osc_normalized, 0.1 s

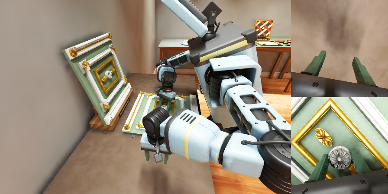R 310 48 53, 11 19 -98, 87 -50 0, 50. L 298 452 98, 0 0 -100, 100 -1 0, 63. Base. Camera 244 794 623, 21 -81 -54, -98 -22 -5

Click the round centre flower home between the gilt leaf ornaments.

[0.000, -0.002, -0.015, 0.000, 0.000, 0.007, 0.25, 0.000, 0.000, 0.000, 0.000, 0.000, 0.000, -0.15, 0.000, 0.000, 0.000]
